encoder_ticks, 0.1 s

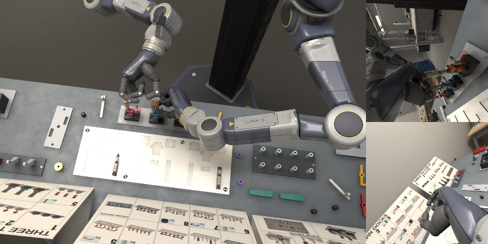R joints 35 50 -90 126 -15 -76 146, 486 9 258, 59 77 -24, 79 -61 -3, 8, tips 18 31 106, 18 63 108, 6 43 74, -10 41 66, -22 39 60. L joints 44 83 -108 94 -31 48 26, 423 1 111, 39 -69 -61, 87 50 -1, 2, tips 16 -34 124, 16 -56 126, 7 -45 63, -10 -43 56, -22 -42 51. Torso joints 596. Base. Camera 705 274 1006, -30 -19 -93, -60 80 2
2442,2614,1026,3478,1877,1183,3711,8,18,31,106,18,63,108,6,43,74,-10,41,66,-22,39,60,2547,2998,814,3113,1694,2597,2349,2,16,-34,124,16,-56,126,7,-45,63,-10,-43,56,-22,-42,51,596,0,0,2048

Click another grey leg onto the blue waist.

2397,2645,1060,3425,1950,1129,3680,8,18,30,106,18,63,108,6,43,74,-10,41,65,-21,39,60,2546,2995,813,3109,1694,2597,2347,4,16,-32,124,16,-59,126,7,-45,63,-10,-43,55,-21,-41,52,596,0,0,2048
